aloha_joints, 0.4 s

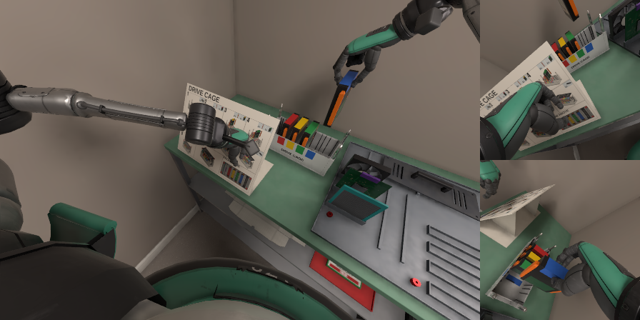R joints 84 24 -49 55 81 -84 -45, 637 -142 347, 12 -7 -99, 38 92 -2, 21, tips 15 29 124, 24 64 125, 6 64 125, -10 43 56, -22 42 51. L joints 100 61 -111 135 48 -62 72, 396 122 179, 0 -1 -100, -97 26 0, 9, tips 15 -30 124, 15 -63 125, 7 -44 75, -10 -41 66, -22 -39 59. Torso joints 360. Base. Head 17 49. Camera 88 23 563, 61 19 -77, 28 -96 -1
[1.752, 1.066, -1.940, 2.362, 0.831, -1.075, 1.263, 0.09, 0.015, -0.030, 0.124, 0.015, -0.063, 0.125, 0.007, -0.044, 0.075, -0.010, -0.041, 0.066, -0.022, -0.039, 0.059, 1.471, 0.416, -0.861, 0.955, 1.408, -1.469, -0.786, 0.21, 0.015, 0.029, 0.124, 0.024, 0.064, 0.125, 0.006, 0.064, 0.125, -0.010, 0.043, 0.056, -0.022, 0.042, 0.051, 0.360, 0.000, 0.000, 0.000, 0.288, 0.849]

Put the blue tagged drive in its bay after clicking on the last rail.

[1.753, 1.065, -1.939, 2.365, 0.829, -1.078, 1.266, 0.09, 0.015, -0.031, 0.125, 0.015, -0.063, 0.126, 0.007, -0.044, 0.075, -0.010, -0.041, 0.065, -0.021, -0.039, 0.059, 1.397, 0.471, -0.829, 1.061, 1.440, -1.453, -0.744, 0.06, 0.016, 0.052, 0.116, 0.022, 0.054, 0.122, 0.006, 0.052, 0.119, -0.010, 0.042, 0.056, -0.021, 0.042, 0.051, 0.360, 0.000, 0.000, 0.000, 0.287, 0.847]
